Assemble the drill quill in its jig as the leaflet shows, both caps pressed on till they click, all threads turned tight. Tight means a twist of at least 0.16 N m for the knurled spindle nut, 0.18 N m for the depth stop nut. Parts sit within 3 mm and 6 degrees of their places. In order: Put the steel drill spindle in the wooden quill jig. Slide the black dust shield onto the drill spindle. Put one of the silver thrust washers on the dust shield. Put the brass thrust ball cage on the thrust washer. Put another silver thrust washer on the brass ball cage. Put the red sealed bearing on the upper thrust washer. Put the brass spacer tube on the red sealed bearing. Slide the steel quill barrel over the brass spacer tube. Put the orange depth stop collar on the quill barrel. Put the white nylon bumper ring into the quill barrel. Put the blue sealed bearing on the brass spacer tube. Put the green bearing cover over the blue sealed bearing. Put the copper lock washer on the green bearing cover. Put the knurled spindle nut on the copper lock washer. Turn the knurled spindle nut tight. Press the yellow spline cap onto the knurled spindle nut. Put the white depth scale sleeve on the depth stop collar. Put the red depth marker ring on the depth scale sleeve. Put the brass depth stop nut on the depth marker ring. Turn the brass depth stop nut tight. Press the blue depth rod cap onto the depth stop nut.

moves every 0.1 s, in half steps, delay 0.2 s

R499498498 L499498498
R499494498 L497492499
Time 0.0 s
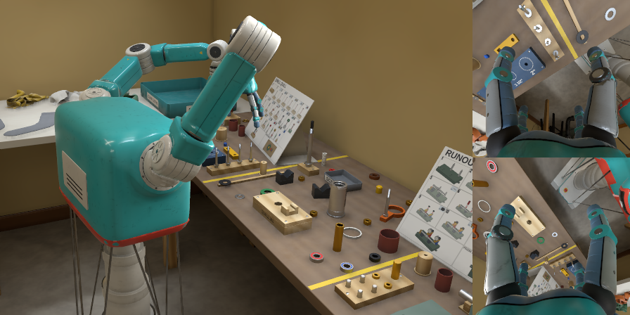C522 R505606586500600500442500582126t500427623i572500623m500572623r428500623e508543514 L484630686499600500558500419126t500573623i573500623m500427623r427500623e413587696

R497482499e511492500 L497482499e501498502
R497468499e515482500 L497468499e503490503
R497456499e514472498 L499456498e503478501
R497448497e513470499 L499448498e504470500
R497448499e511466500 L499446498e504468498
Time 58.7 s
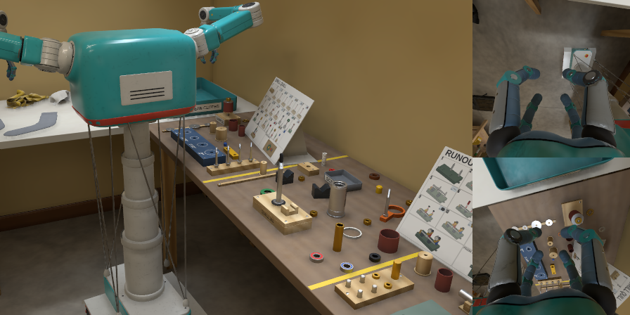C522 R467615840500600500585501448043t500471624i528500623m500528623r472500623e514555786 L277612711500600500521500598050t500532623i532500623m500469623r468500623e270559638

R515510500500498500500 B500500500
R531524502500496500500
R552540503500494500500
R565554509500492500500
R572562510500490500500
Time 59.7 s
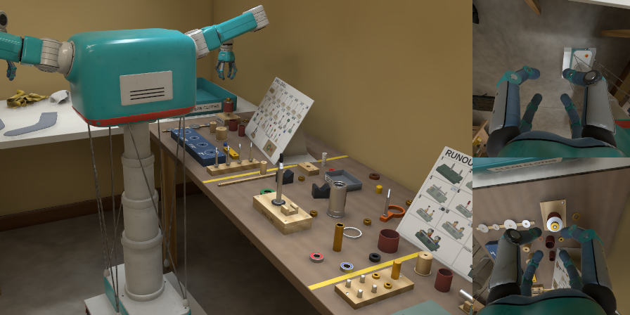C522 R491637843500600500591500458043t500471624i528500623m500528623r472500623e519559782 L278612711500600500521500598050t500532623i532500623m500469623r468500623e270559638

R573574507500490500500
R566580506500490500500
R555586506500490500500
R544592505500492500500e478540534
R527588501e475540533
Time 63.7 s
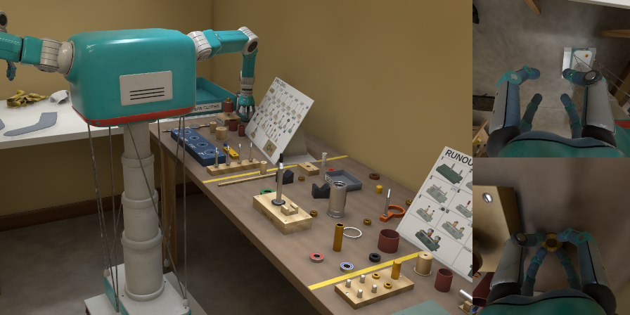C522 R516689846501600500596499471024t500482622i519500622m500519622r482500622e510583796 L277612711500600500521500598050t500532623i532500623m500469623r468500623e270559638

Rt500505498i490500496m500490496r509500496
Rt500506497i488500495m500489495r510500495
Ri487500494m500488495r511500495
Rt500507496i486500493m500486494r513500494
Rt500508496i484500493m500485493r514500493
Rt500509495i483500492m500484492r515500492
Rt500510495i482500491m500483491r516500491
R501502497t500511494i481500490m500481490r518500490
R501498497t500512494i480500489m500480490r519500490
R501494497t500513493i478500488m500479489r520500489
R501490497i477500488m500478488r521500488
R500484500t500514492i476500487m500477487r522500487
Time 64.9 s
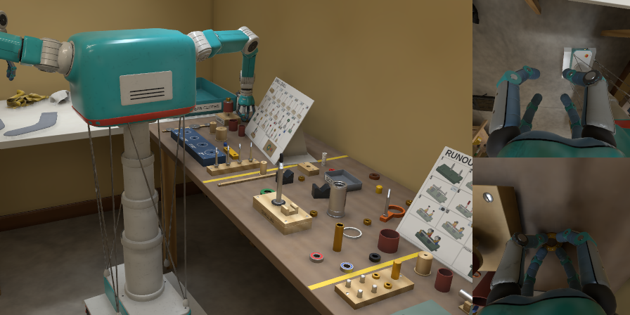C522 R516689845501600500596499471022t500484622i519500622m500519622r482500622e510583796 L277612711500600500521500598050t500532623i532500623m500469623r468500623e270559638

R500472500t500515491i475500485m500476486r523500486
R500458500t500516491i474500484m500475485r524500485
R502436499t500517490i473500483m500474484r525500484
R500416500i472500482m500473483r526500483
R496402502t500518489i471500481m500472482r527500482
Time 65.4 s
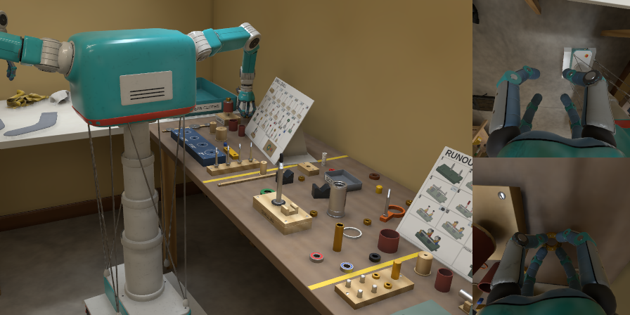C522 R516682845501600500596499471021t500484622i519500623m500519622r482500622e512579794 L277612711500600500521500598050t500532623i532500623m500469623r468500623e270559638

R489398500t500519488i470500480m500471481r528500481
R481398502500498500500t500520488i469500479m500470480r529500480
R473400503t500520487i468500478m500469479r530500479
R464402503
R458406503
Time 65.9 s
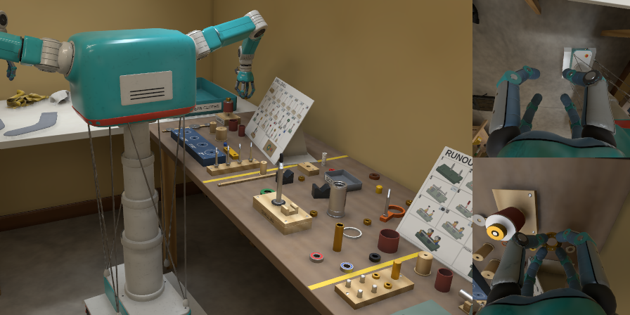C522 R513656846501600500596499472021t500484622i519500623m500519622r482500622e518565786 L277612711500600500521500598050t500532623i532500623m500469623r468500623e270559638

R451408504
R448410505499498498500
R450412505
R450416505
R455426502
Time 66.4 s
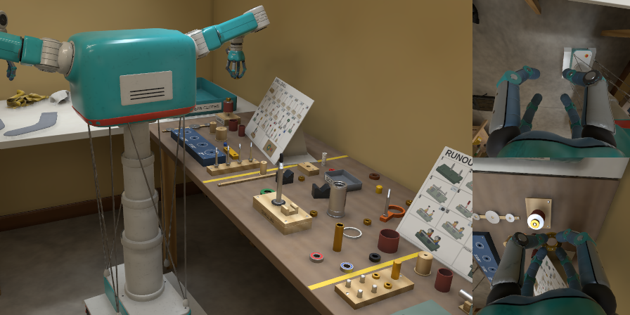C522 R500632847501600500596499472021t500484622i519500623m500519622r482500622e520559781 L277612711500600500521500598050t500532623i532500623m500469623r468500623e270559638

R461438502498498501500
R472452501
R481466502
R491482500
hold
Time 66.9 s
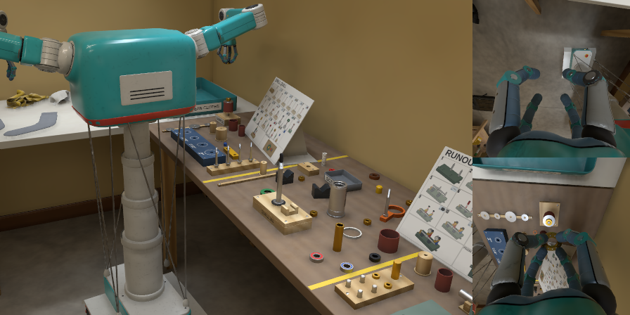C522 R490616848501600500596499473021t500484622i519500623m500519622r482500622e518557782 L277612711500600500521500598050t500532623i532500623m500469623r468500623e270559638

R500498500
R500498500
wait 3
R502500499
hold
R500498500
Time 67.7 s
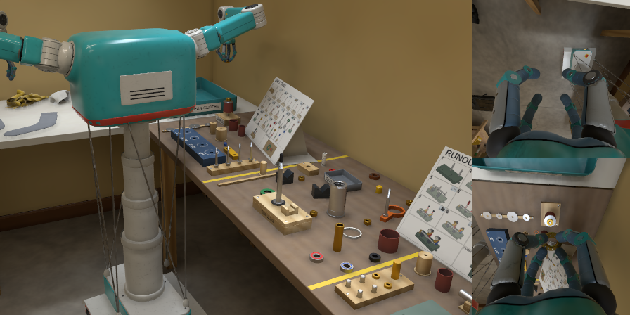C522 R489615848501600499596499473021t500484622i519500623m500519622r482500622e518557783 L277612711500600500521500598050t500532623i532500623m500469623r468500623e270559638

hold
hold
B500500499
B500500495
B499500488
B498500480
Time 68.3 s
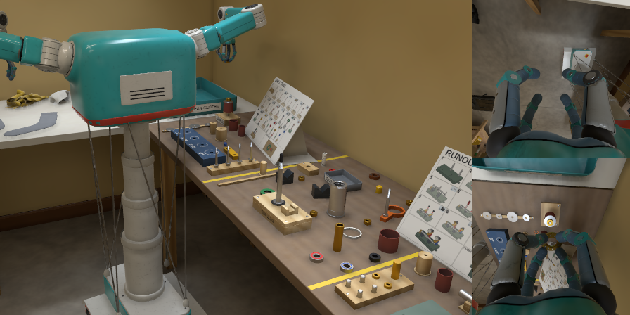C522 R489615848501600499596499473021t500484622i519500623m500519622r482500622e518557783 L277612711500600500521500598050t500532623i532500623m500469623r468500623e270559638

B498499474
R505496496 B498499469
R504498498 L501498502 B497498464
B497497458
B497496452
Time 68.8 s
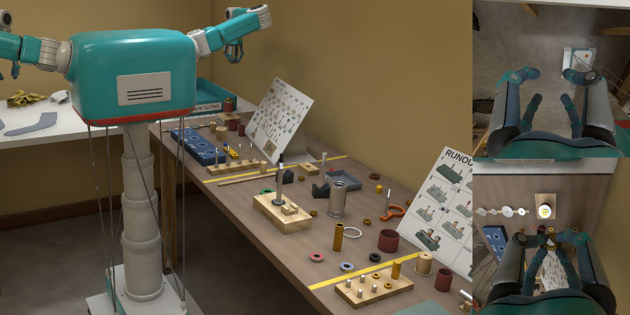C522 R500615841501600500594499466021t500484622i519500623m500519622r482500622e524557774 L279612719500600500528500596050t500532623i532500623m500469623r468500623e267559647

L500498500 B496495447
R500498500 B495494440
B495493434
B495491429
R502498499 B495490425
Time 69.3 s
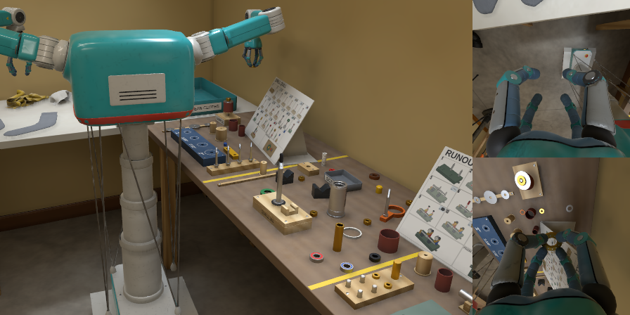C522 R523615821501600499587499451021t500484622i519500623m500519622r482500622e536557751 L285612738500600500544500590050t500532623i532500623m500469623r468500623e261559669

L503498501 B495488420
B495487416
B495484413
B496483408
R501498497 B497481403
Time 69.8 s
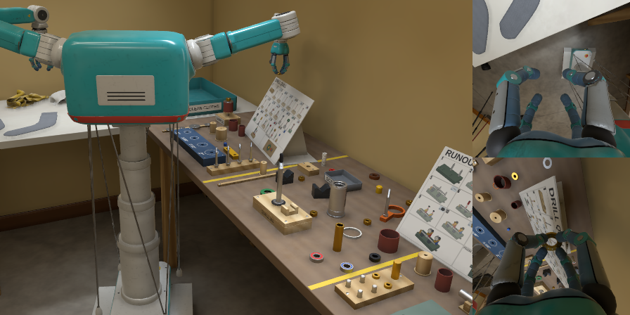C522 R551615785501600499573499431021t500484622i519500623m500519622r482500622e546557714 L300612763500600500564500577050t500532623i532500623m500469623r468500623e260559702

R503498497502502499500 B498479402
L501498502 B497478405
R498496501500500500500 B497476406
B497473405
B496471407
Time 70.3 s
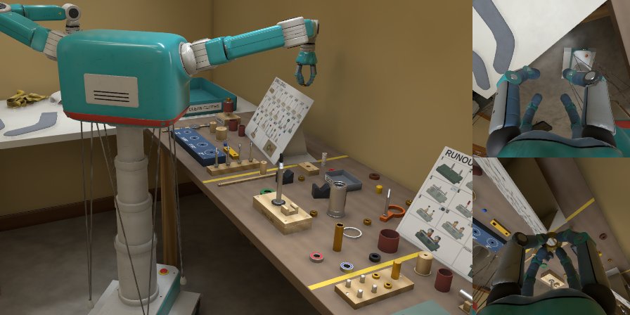C522 R573615733501600500548499412021t500484622i519500623m500519622r482500622e546557667 L327612789500600500585500553050t500532623i532500623m500469623r468500623e269559743

B496470410
B495468409
L499498498 B495465413
B495463417
B495462417
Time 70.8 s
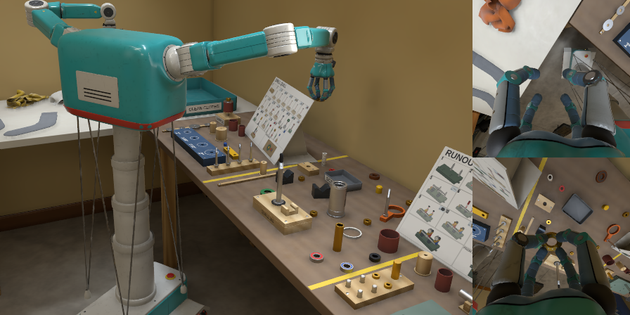C522 R577615676500600499517499402021t500484622i519500623m500519622r482500622e531557622 L362612807500600500597500524050t500532623i532500623m500469623r468500623e293559782

B496459425
R501498502 B495457434
B495455442
B494453440
B495451439
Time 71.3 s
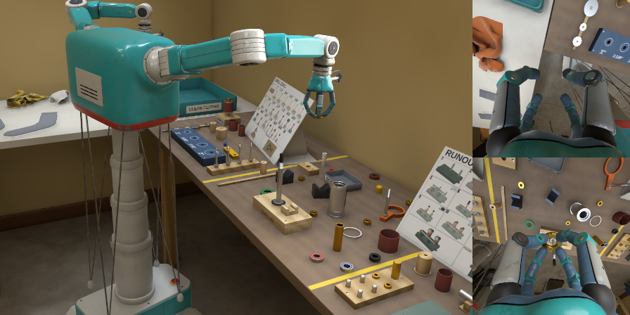C522 R567615626500600499488499401021t500484622i519500623m500519622r482500622e506557588 L398612814500600500600500495050t500532623i532500623m500469623r468500623e325559811

B495449453
L500498500 B494448459
R498496505 B494447458
B493446455
B494444467
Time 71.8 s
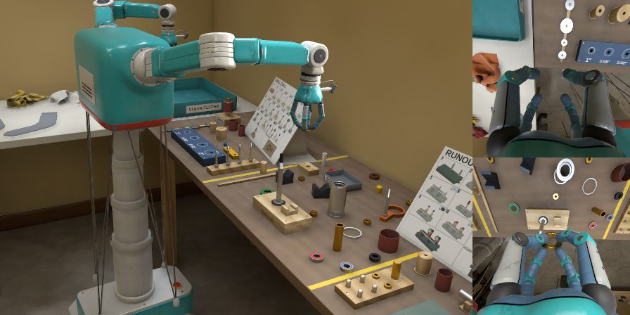C522 R552615597500600499469499405021t500484622i519500623m500519622r482500622e485557571 L424612813500600500597500475050t500532623i532500623m500469623r468500623e351559824

B494443470
R497494499 B495442469
B497442473
B498441477
L500498500
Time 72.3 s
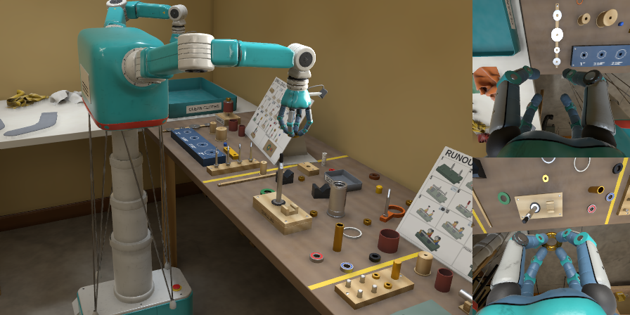C522 R541615583500600499460499408021t500484622i519500623m500519622r482500622e473557563 L435612811500600500594500466050t500532623i532500623m500469623r468500623e364559828

hold
hold
hold
R502498499
hold
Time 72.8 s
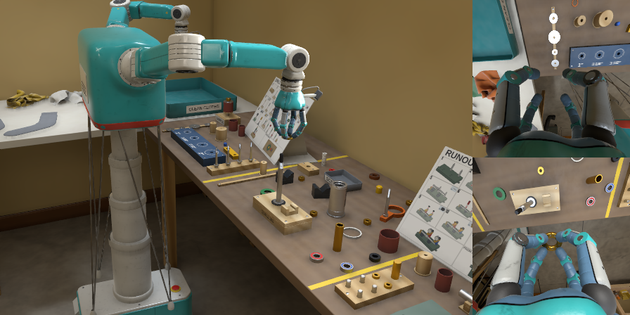C522 R537615578500600499457499410021t500484622i519500623m500519622r482500622e468557561 L437612810500600500593500463050t500532623i532500623m500469623r468500623e367559829

hold
hold
hold
hold
R502506514 B500500500
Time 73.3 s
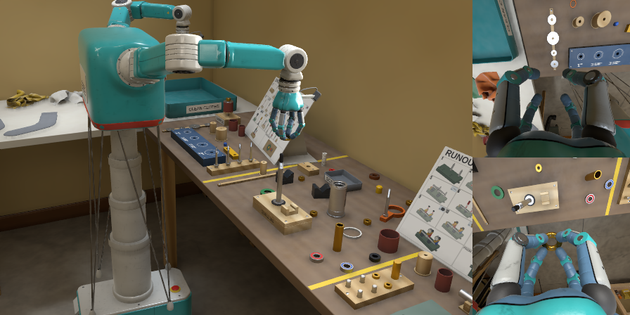C522 R536615576500600499456499410021t500484622i519500623m500519622r482500622e466557560 L439612809500600500592500461050t500532623i532500623m500469623r468500623e369559830

R502516530
R494526536
R513536573500496500500 L491496504500498500500
R523542586 L496502506
R511542576 L498500501
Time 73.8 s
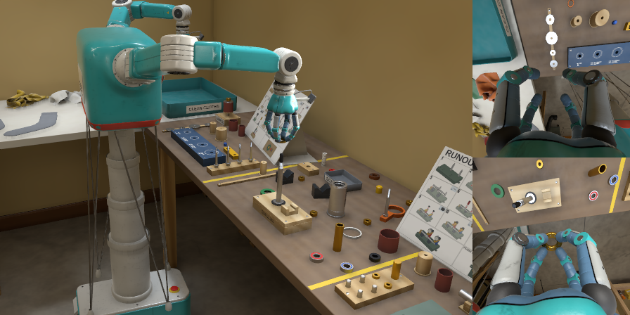C522 R533618579500600499454499411021t500484622i519500623m500519622r482500622e466557560 L439611808501600500592500460050t500532623i532500623m500469623r468500623e370559830

R494536551 L498494495
R491530534502502499500 L499494494
R498524525 L504498498
R500518515
R500510504 L502498499
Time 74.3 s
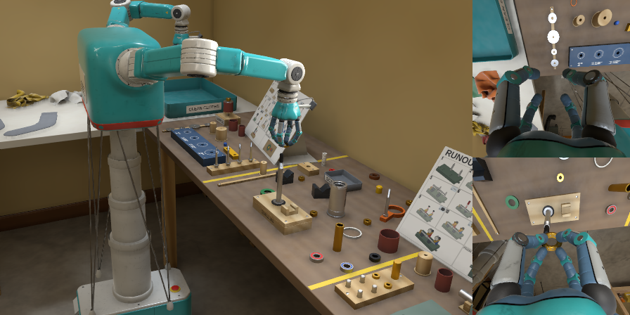C522 R538629598500600499456499410021t500484622i519500623m500519622r482500622e476560566 L438612809500600500592500462050t500532623i532500623m500469623r468500623e368559830

hold
R497498499
L500498500500502500500
hold
R497498499
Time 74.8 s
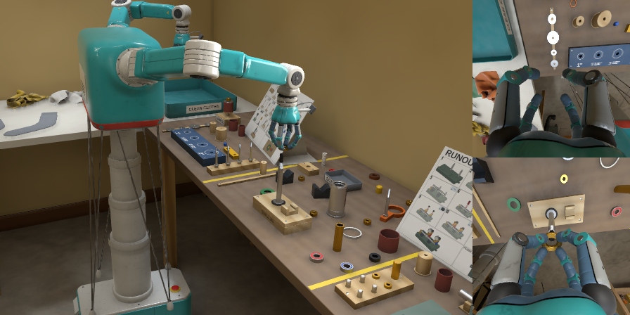C522 R538632601500600499456499410021t500484622i519500623m500519622r482500622e478561567 L439612809500600500593500462050t500532623i532500623m500469623r468500623e369559830

hold
hold
hold
R494508496
R488518492498500501500
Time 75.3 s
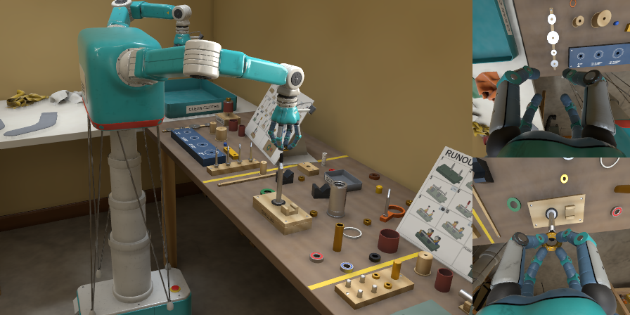C522 R538632601500600499456499410021t500484622i519500623m500519622r482500622e478561566 L439612809500600500592500461050t500532623i532500623m500469623r468500623e369559830

R489526494
R495530498
R497532499
R498532501
R498532501
